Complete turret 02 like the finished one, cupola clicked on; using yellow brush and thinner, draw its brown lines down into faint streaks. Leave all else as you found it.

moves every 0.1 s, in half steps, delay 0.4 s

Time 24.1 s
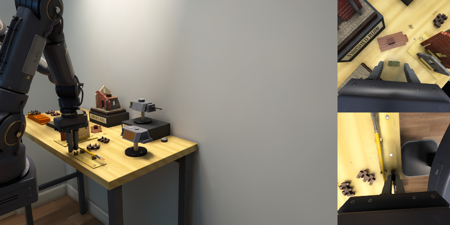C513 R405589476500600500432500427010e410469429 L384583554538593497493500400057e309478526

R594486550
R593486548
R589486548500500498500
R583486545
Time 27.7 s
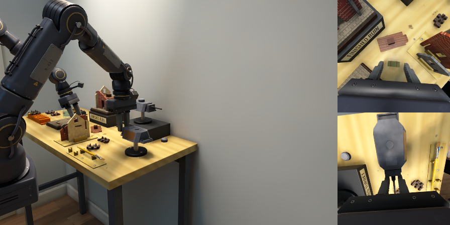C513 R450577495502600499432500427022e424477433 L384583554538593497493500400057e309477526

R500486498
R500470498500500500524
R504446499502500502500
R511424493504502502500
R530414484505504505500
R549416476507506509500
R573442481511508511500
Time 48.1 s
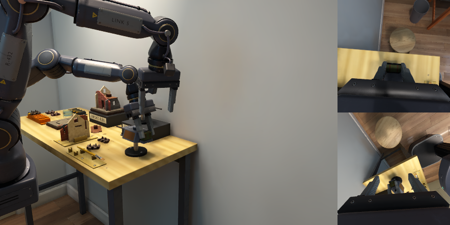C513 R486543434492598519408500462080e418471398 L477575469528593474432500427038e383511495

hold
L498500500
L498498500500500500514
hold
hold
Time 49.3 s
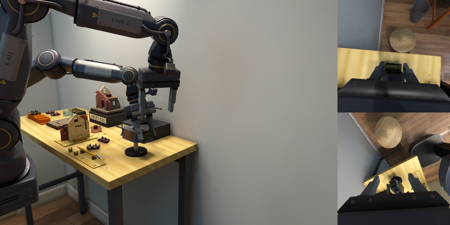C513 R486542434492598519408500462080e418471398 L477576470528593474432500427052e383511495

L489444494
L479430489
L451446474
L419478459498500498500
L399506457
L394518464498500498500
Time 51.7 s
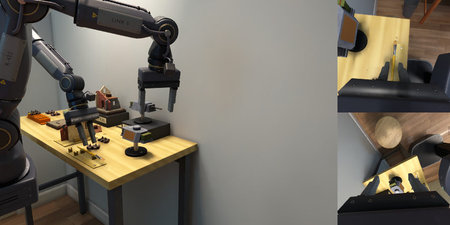C513 R486542434492598519408500462080e418471398 L425582467531591472432500426024e350480510

L498512500498502500500
L498526500
L496538499
L496542499
L496538499
L498530500
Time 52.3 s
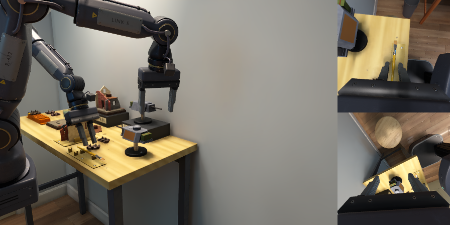C513 R486542434492598519408500462080e418471398 L425582467531591471432500427024e350481510

L498516500
hold
hold
L498498500500500500476
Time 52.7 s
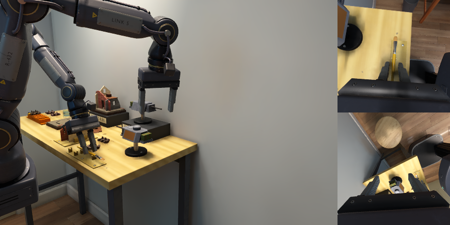C513 R486542434492598519408500462080e418471398 L424591467531591471432500427024e355484511

hold
hold
hold
hold
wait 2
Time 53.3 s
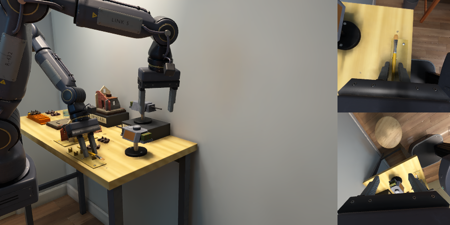C513 R486542434492598519408500462080e418471398 L425593467531591471432500427024e357485511

hold
L498486500
L498470502
L493444509502496500500
L485424520504494502500
L473414539505488509500
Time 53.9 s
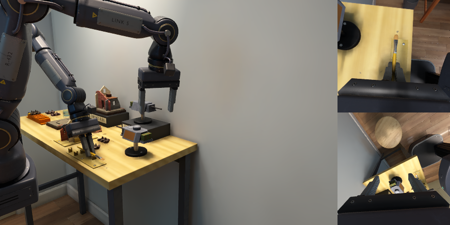C513 R486542434492598519408500462080e418471398 L425593467531591471432499427008e357485511

L462414558506480513500
L457414569510476513500
L453418571510476513500
L450424574510476515500
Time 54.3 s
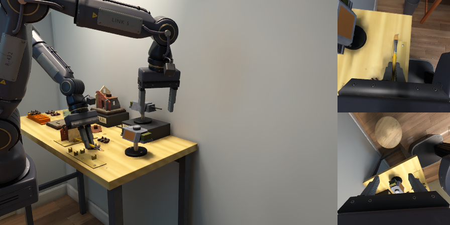C513 R486542434492598519408500462080e418471398 L423583468531591473433500425008e350480510

L448432578508476517500
L444440588508476517500
L440452593508476517500
L437468597506476517500
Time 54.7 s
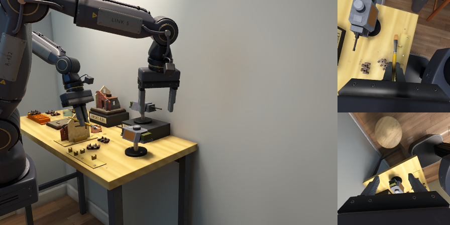C513 R486542434492598519408500462080e418471398 L417568479527594481444499417008e333472509

L435482598506476517500
L433492598504478517500
L433498598504478517500
L433500600504478517500
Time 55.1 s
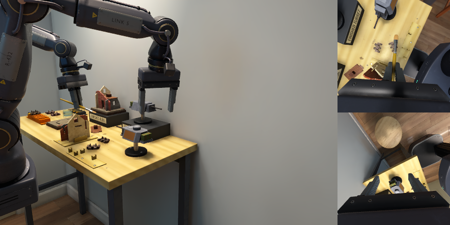C513 R486542434492598519408500462080e418471398 L405554498517598491460498408008e321469508

L433500598504478517500
L433500598504480517500
L435500597504480517500
L435500597504480517500
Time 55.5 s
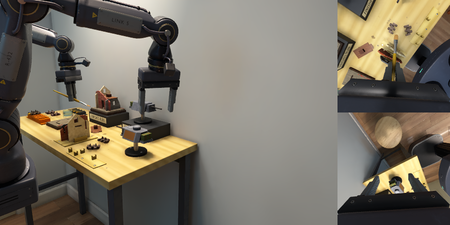C513 R486542434492598519408500462080e418471398 L393551515508600495474497404008e314468509

L433500598504478517500
L435502595502478514500
L435506595502478514500
L433512594500478516500
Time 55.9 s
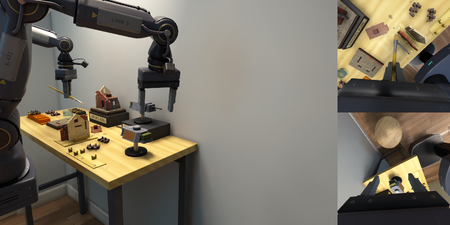C513 R486542434492598519408500462080e418471398 L378551538496600498491497400008e311469511

L433516594500478516500
L435520595498480516500
L436524593498480516500
L436528591498478516500
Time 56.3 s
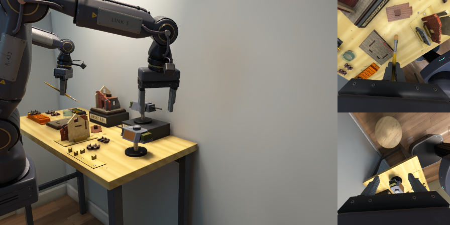C513 R486542434492598519408500462080e418471398 L365552558486599497507498400008e312471516

L438528589498478516500
L438528587496480516500
L438528587496480514500
L443528581498480514500
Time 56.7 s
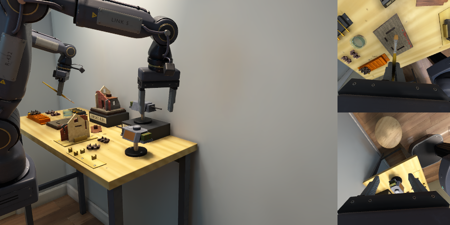C513 R486542434492598519408500462080e418471398 L352556577475597492522498402008e317477524

L448524572498482512500
L463518554499488510500
L476510533499492506500
hold
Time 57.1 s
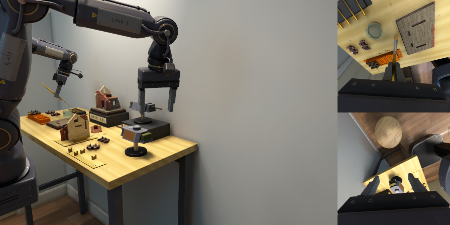C513 R486542434492598519408500462080e418471398 L341561593467593486535498406008e323488537

L496500501
hold
hold
hold
